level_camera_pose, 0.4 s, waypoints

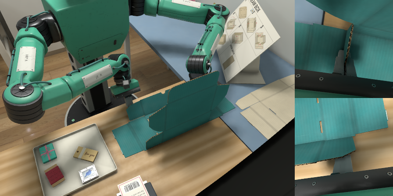R -64 761 624, 22 88 -42, -88 0 -47, 0. L 235 765 630, 17 93 -31, -88 0 -48, 2. Base. Camera 1585, 1 74 67, 100 -1 0
R484690406522588458412500453000 L559691408517593469412500452002 B500500500

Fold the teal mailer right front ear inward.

R488691398525591467412507453000 L559694407517594469412500453000
